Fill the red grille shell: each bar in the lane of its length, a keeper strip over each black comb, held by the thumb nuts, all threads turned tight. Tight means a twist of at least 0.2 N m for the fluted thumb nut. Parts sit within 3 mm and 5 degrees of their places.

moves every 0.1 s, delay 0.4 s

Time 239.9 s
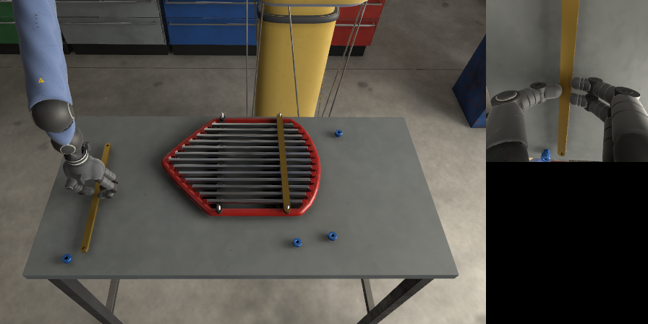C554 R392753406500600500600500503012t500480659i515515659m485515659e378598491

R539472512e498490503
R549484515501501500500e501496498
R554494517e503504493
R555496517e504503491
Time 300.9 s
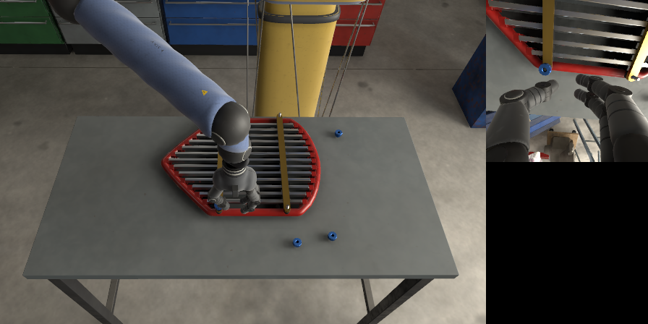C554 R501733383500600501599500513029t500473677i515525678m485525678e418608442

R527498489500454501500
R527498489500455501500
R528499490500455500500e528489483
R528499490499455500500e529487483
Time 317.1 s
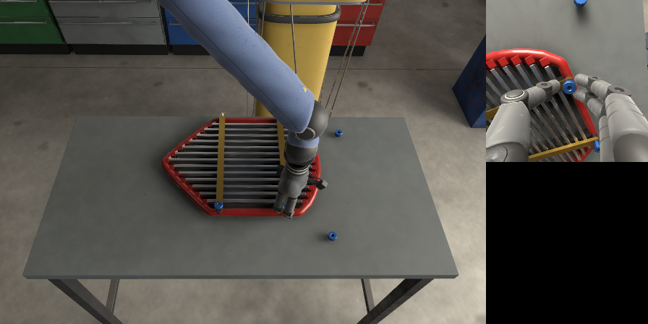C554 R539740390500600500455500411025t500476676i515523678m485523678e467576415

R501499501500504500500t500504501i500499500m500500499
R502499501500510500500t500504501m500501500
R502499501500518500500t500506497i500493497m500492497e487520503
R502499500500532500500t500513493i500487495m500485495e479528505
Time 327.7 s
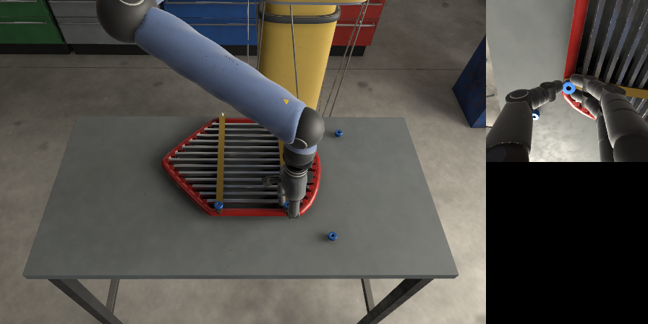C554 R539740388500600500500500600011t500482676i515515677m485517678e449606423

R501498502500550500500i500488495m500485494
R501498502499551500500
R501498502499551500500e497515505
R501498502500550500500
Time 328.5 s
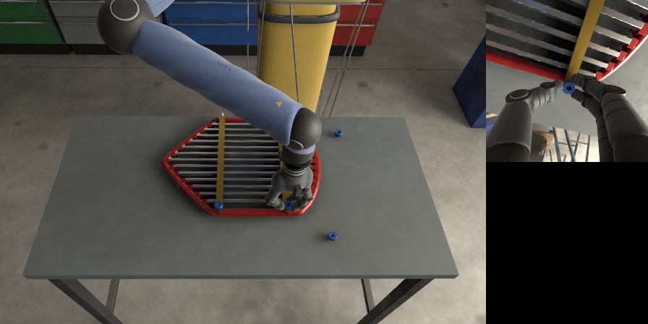C554 R538740389500600500599500515011t500482676i515515677m485518678e445616427

R502498502500550500500
R502498502500550500500
R501498502500550500500e500512504
R501498501500550500500
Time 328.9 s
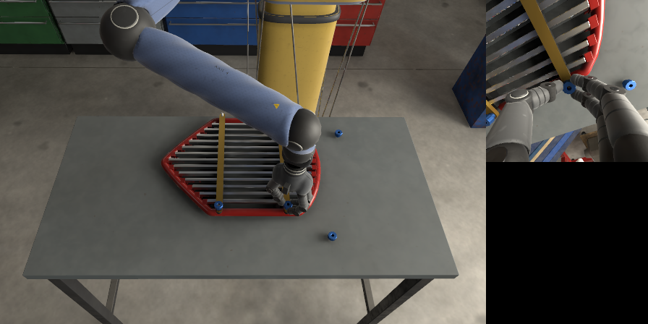C554 R538740390500600500584500445011t500482676i515515677m485518678e444622430

R502498501500550500500
R501498501500545500500t500519491m500483494
R501498501500528500500
hold
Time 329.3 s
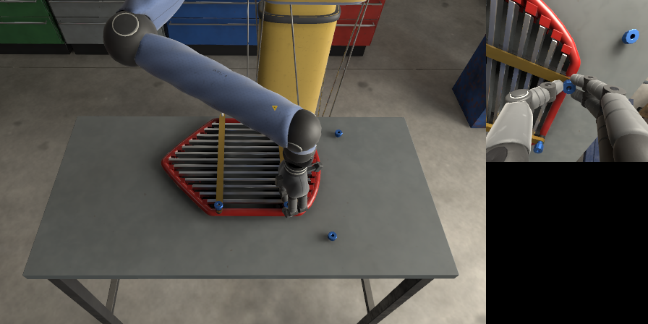C554 R539740390500600500526500403011t500482676i515515677m485518678e444628431

hold
Rm500485494e500497499
Rt500509496i500494498m500492497e500492497
R500497502t500499500i500501500m500500501e500489496
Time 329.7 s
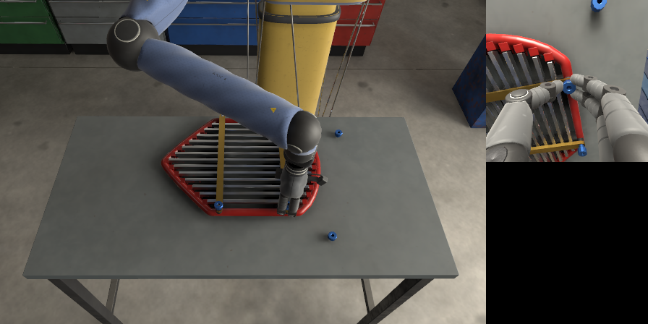C554 R540740390500600500474500403011t500482676i515515677m485518678e444633433

R500497502500498501500t500499500i500502500m500502500
R500498501500495501500t500498500i500502500m500502500
R500498501500488500500t500497499i500503499m500503499
R499498501500480500500t500497500
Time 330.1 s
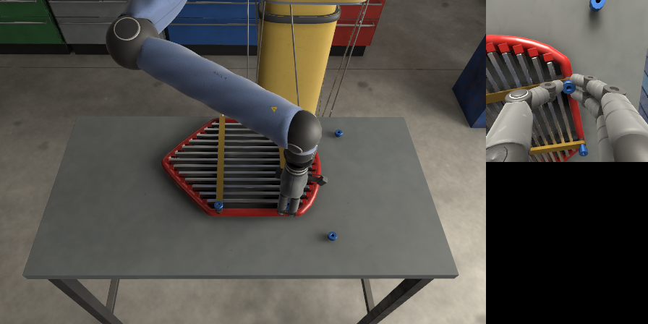C554 R539740390500600500474500404012t500482676i515516677m485518678e444631433

R499498502500467500500m500502500
R500499501500456500500i500501500e500489496
R501499501500451500500
R501498501500450500500
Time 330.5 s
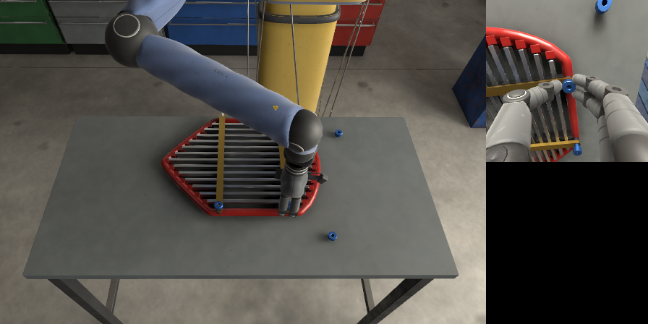C554 R539740390500600500485500401019t500479676i515519677m485521678e444629432

R500498501500450501500i500499500e501486495
R499498500500450501500t500499500i500501500
R500498499500450500500i500502501
R500499500500450500500e501487496
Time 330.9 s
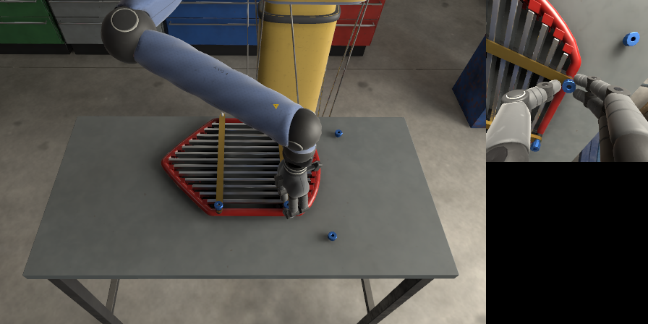C554 R539740390500600500547500412021t500477676i515521677m485522678e444625430

R501498499500450500500t500499501
R502499500500450501500
R502499499500450500500e505485494
R501498500500450500500
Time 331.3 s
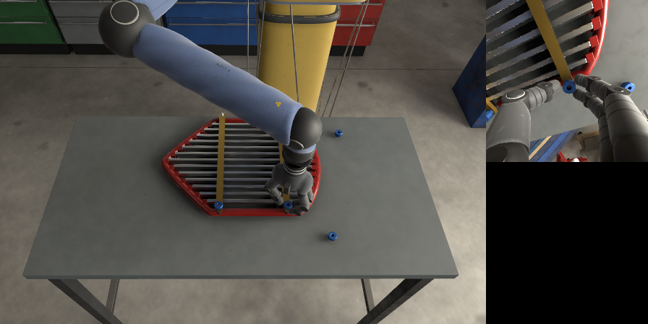C554 R538740389500600500594500466023t500477676i515522678m485522678e444619428

R501498500500450500500
R501499500500450501500
R502498499500450500500e507484494
R503498500500450500500
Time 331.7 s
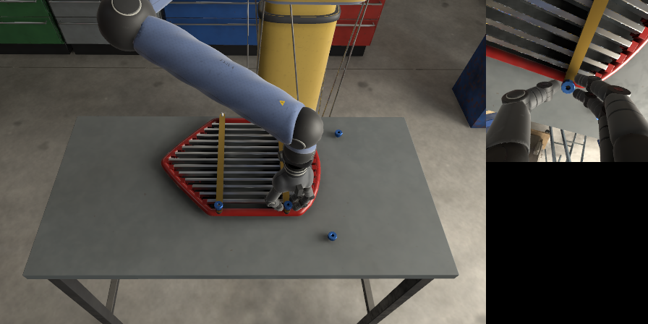C554 R538740389500600500593500538024t500476677i515522678m485522678e446613426

R503498501500449500500
R502499501500448501500e509484494
R502498501500448500500
R503498501500448500500
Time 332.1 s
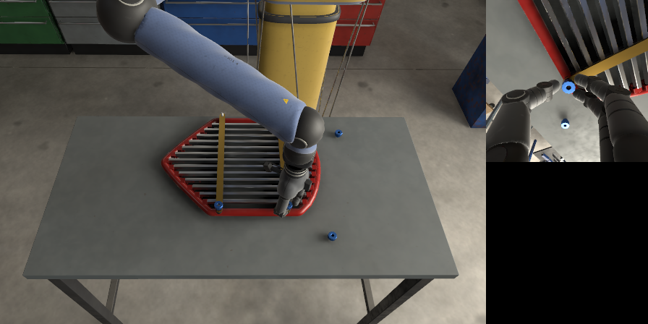C554 R539740388500600500544500590024t500476677i515522678m485522678e449606424

R502498502500447500500e511482494
R502498502500447500500
R502498502500448500500
R502499503500448500500
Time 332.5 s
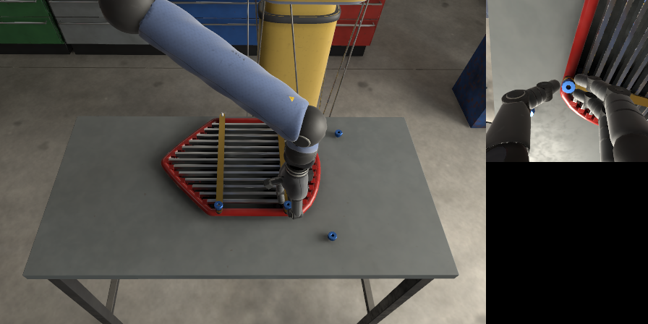C554 R539740388500600500470500595024t500476677i515522678m485522678e452599421

R501498502499447500500e513480494
R501499503500447500500
R502498503500448500500
R501498502500448500500e517479495
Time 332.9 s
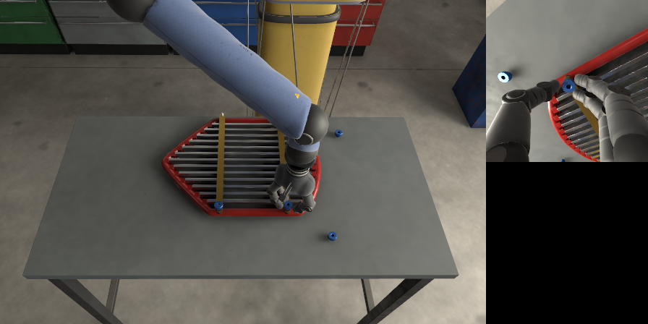C554 R540740389500600500412500547024t500476677i515522678m485522678e457591419

R500498502500448500500
R500498502500448501500
R499500503500448501500
R500498502500459500500
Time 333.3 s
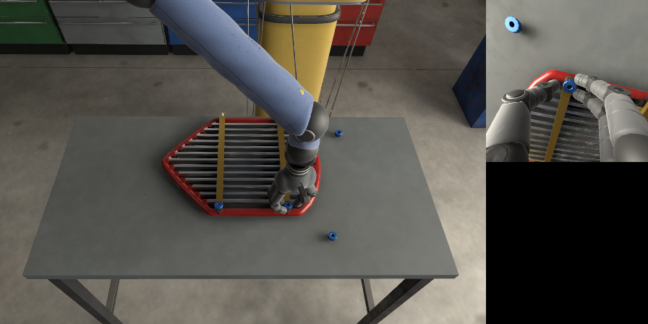C554 R540740389500600500404500473024t500476677i515523678m485522678e462582417

R500498501500479500500
hold
hold
R501499501
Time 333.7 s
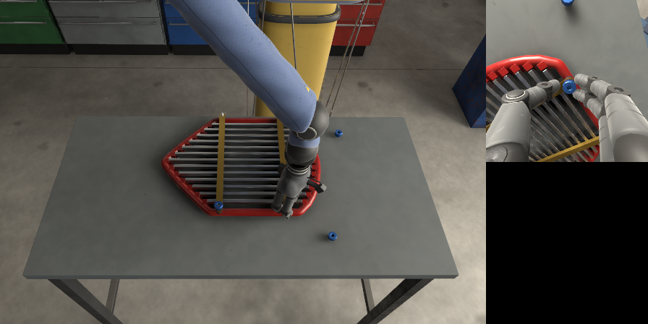C554 R539740390499600500449500414024t500476677i515523678m485522678e471573415

hold
hold
R501499502
hold
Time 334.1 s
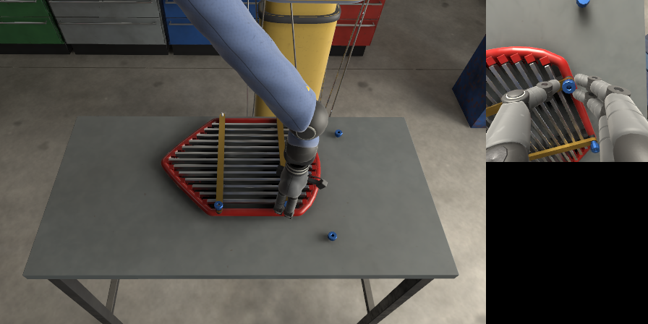C554 R539740390500600500458500409024t500476677i515523678m485522678e472571414

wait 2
Rt500506500i500495500m500495500
hold
R501499501500502500500t500506500i500495500m500494500
R502499501500504500500t500503499i500498499m500497499
R502499501500511500500t500510495i500492496m500491496e488513502
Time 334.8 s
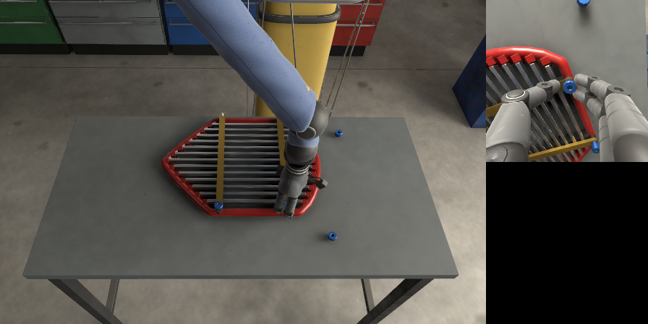C554 R539740390500600500458500409024t500476677i515523678m485522678e472571414

R502499501500520500500t500517492i500486495m500486494
R502499501500533500500t500518492i500486495m500484494
R502498500500545500500t500520490i500484493m500483493
R502498500500551500500i500484494
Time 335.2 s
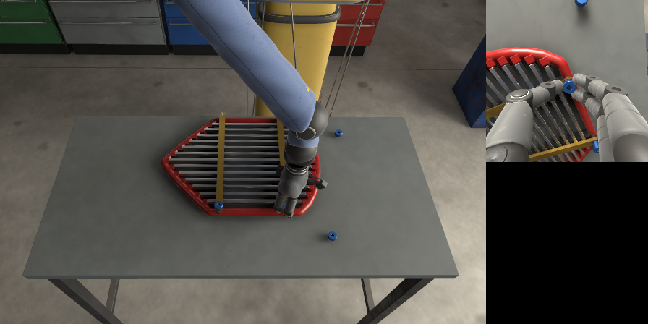C554 R539740390500600500455500411016t500481677i515519678m485520679e472571414

R501498500500553500500t500519491i500485494m500484494
R501498500500553500500
R501498501499552500500e487522505
R501498501499552500500
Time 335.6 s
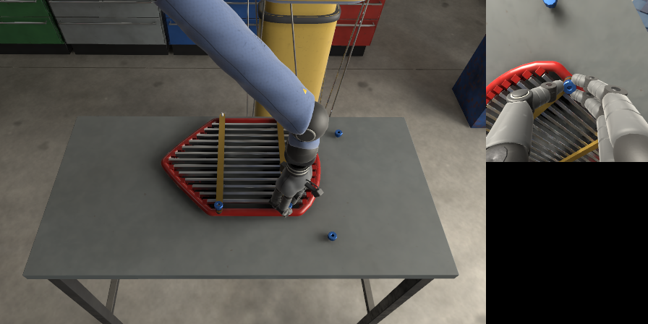C554 R540741390500600500420500440011t500484675i515517677m485517677e465579416

R500498501500553500500
R500498501500553499500e487519506
R500498501500552500500t500518491m500486494
R500498502500552500500
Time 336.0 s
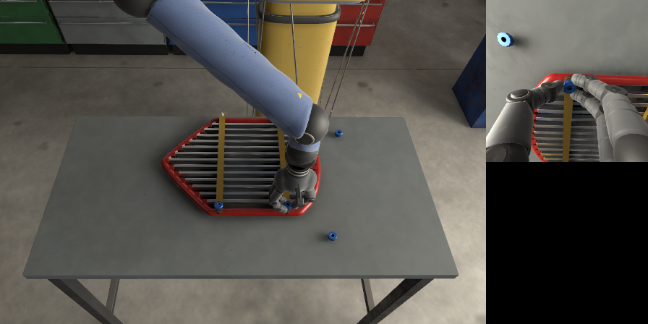C554 R540741389500600500401500512010t500484675i515517677m485517677e459588418

R500498502500553500500
R500498502500553500500
R500498502500551500500t500520491i500487495e493519506
R500498503500550500500
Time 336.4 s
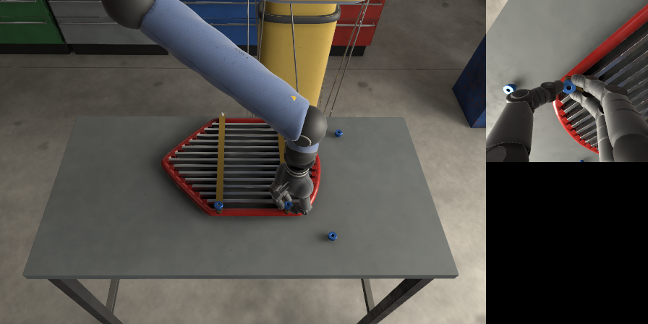C554 R540741388500600500437500578010t500483676i515517677m485516677e454596420

R500498503500550500500e493516506
R500498503500550500500
R501498503500550500500
R501498503500550500500e495516506
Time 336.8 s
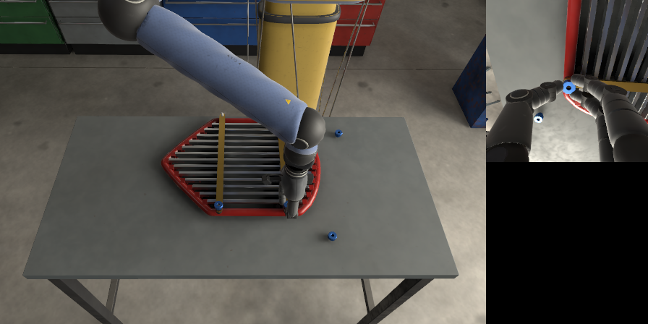C554 R539741388500600500508500600010t500483676i515516677m485516677e450605423

R501498504500550500500
R501498504500550500500
R501498504500550500500e496515506
R502498504500550500500e498514505
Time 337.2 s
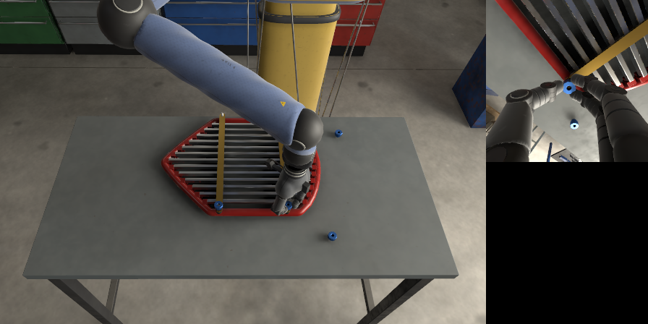C554 R538741388500600500573500568010t500483676i515516677m485516677e447612426

R502498503500550500500e498513505
R502498503500550500500
R503498503500550500500
R503498503500550500500
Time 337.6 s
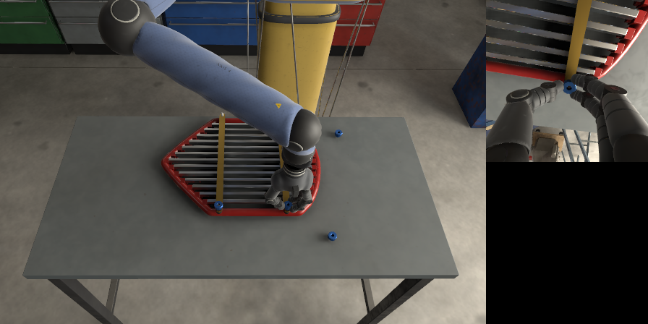C554 R538741389500600500600500502010t500483676i515516677m485516677e445618428

R503498502500550500500e500512504
R503498502500550500500
R503498502500550500500t500518492m500487495
R502498501500550500500e501512504
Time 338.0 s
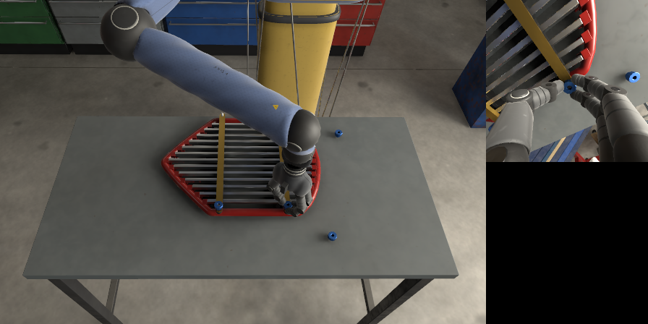C554 R538741390500600500575500434010t500484675i515517677m485517677e444624430

R502498501500541501500
R501498501500522501500
R501498501
hold
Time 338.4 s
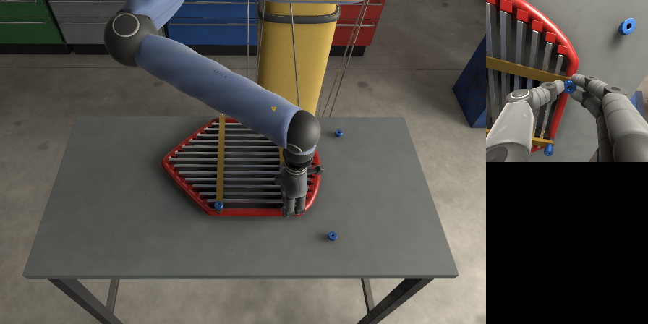C554 R539741390500600500512500401010t500484675i515517677m485517677e444629433

R500498501499500500500
Rt500515493i500488495m500488496
R500498501500500500500t500517492i500486495m500487495
Rt500510496i500492497m500493497
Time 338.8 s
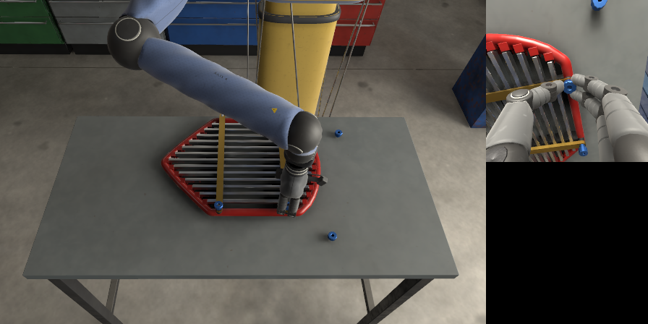C554 R539741390500600500474500403010t500484676i515517677m485517677e445632433

R501497501t500501500i500499500m500499500e501493497
R501497501500499500500t500499500i500501500m500501500e500490496
R501497501500497500500t500498500i500502500m500502500
R500497501500493500500t500497499i500503499m500503499
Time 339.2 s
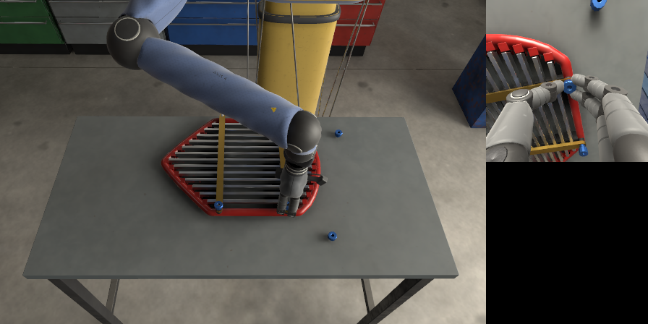C554 R539741390500600500474500403010t500484676i515517677m485517677e444632433

R500498501500486500500
R500499501500476501500i500502500m500502500
R500499501500463501500t500499500m500501500
R501498501500453500500e499487496
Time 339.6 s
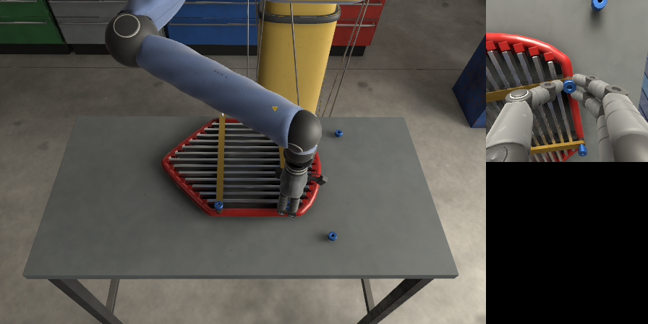C554 R539741390500600500476500403015t500481676i515519678m485519678e444629432

R500498501500450500500t500498500
R500498500500450500500t500498501m500501501
R500499501500450500500t500498501e501486495
R500498500500450500500t500498501
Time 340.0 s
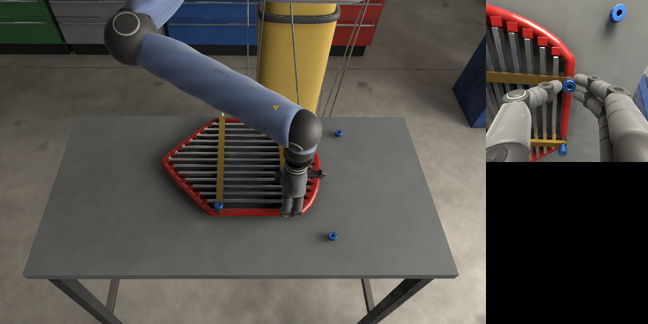C554 R539740390500600500510500401020t500479675i515522677m485521677e444627431

R500497499500449501500i500501500
R501499500500449501500m500501500
R501499500500450500500e503486495
R501499500500450500500
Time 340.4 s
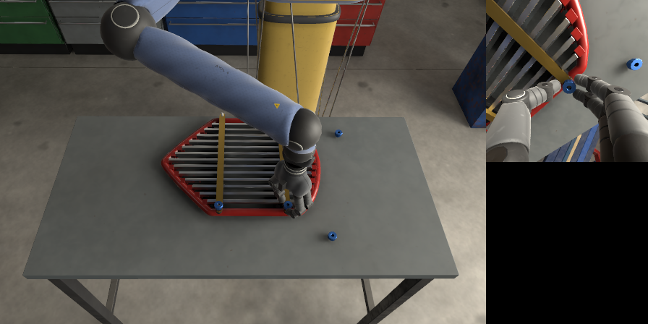C554 R538741390500600500574500433022t500477676i515522678m485522678e444621429

R501498499500450500500
R501499500500450500500
R501498500500450500500e505483494
R502498500500450501500
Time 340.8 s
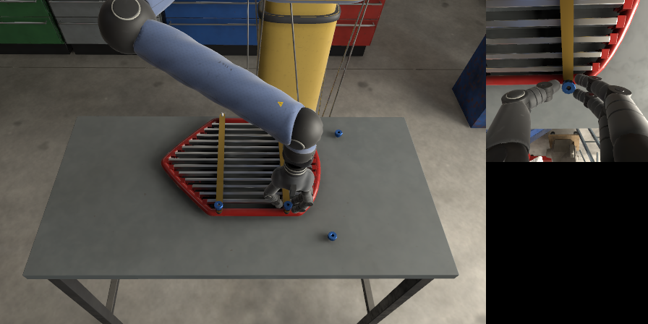C554 R538741389500600500600500501024t500476677i515523678m485523678e446615427

R503498500500450501500
R503498501500449500500
R502498500500448500500e508482494
R502498501500448500500
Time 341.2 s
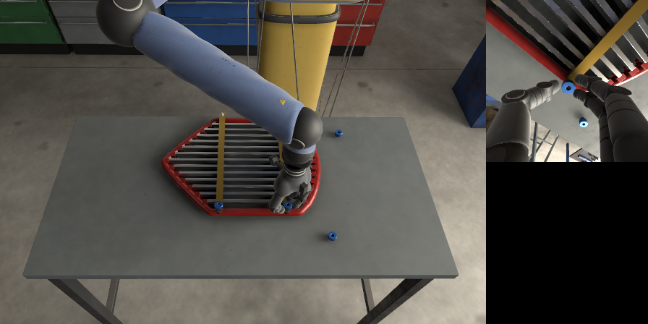C554 R538741389500600500574500568024t500476677i515523678m485523678e447608425

R502498501500448500500
R503499502500448500500e511484494
R503498501500448500500
R502498502500447500500
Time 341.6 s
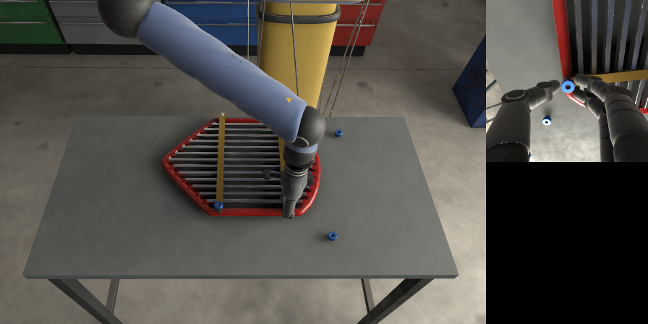C554 R539740389500600500508500600024t500476677i515523678m485523678e451601422

R501498502500447500500e513480494
R501499503500448500500
R502498502499448500500
R502498503500447500500
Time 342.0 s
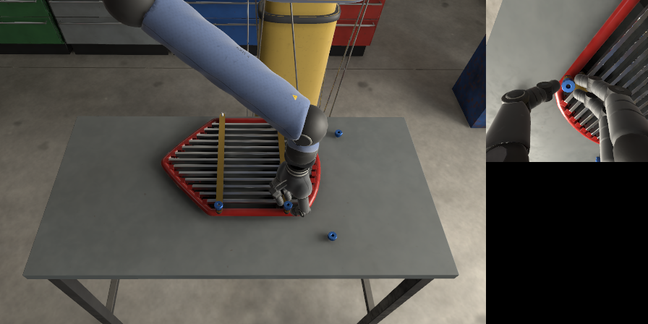C554 R540740389500600500437500577024t500476677i515523678m485523678e456593419

R501498503500447501500e516481495
R500499502500448500500
R500499502500448500500e517480496
R500498502500448500500
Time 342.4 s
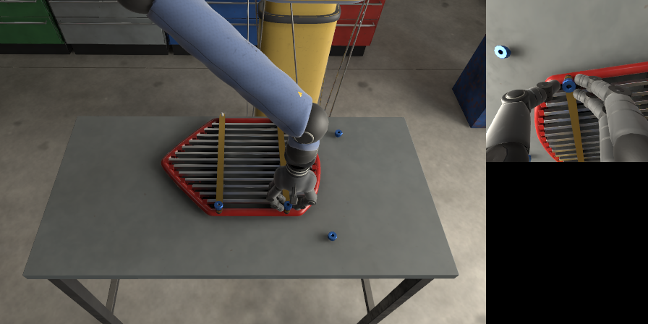C554 R540740389500600500401500511024t500476677i515523678m485523678e461584417

R500498502500450500500
R500498502500467500500
R500499501500486500500
hold
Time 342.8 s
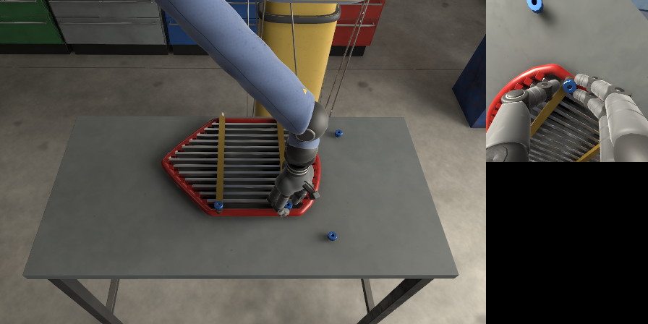C554 R540741390500600500421500439024t500476677i515523678m485523678e468576415

R500499501
hold
hold
Rt500505500i500496500m500495500
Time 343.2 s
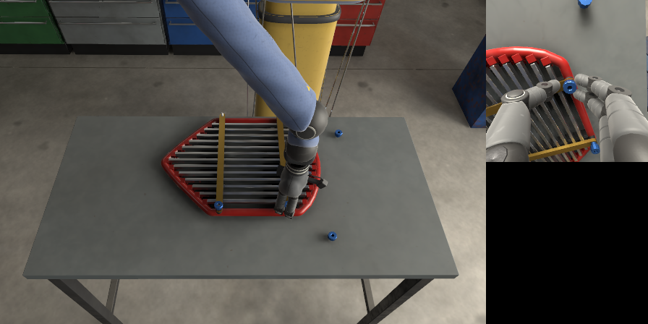C554 R540740390500600500459500409024t500476677i515523678m485523678e473570414

R501499501500501501500e496510500
R501499501500502501500t500505500i500496500m500495500e491512501
R501499501500504500500t500505500i500496500m500499500e487516502
R502499501500511500500t500505500i500496501e479523504
